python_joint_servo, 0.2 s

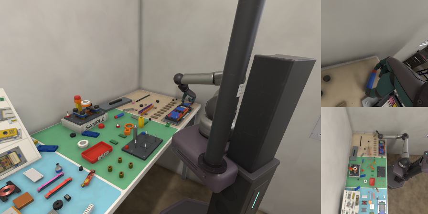R joints 61 80 78 88 -113 97 138, 556 -290 23, 19 -6 -98, -33 -94 0, 41, tips 15 7 125, 15 83 125, 6 44 73, -10 41 64, -21 39 58. Torso joints 618. Base. Camera -301 518 487, 77 -50 -41, -52 -85 6
arm.servo_j([1.073, 1.398, 1.359, 1.528, -1.972, 1.700, 2.414])
arm.gripper.move(0.041)
arm.move_thumb(0.015, 0.007, 0.125)
arm.move_index(0.015, 0.083, 0.125)
arm.move_middle(0.006, 0.044, 0.073)
arm.move_ring(-0.010, 0.041, 0.064)
arm.move_little(-0.021, 0.039, 0.058)
torso.move(0.618)
base.move(0.000, 0.000, 0.000)

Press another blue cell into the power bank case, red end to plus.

arm.servo_j([1.084, 1.383, 1.369, 1.543, -1.972, 1.693, 2.391])
arm.gripper.move(0.026)
arm.move_thumb(0.016, 0.019, 0.124)
arm.move_index(0.016, 0.072, 0.124)
arm.move_middle(0.006, 0.044, 0.070)
arm.move_ring(-0.010, 0.041, 0.062)
arm.move_little(-0.020, 0.039, 0.056)
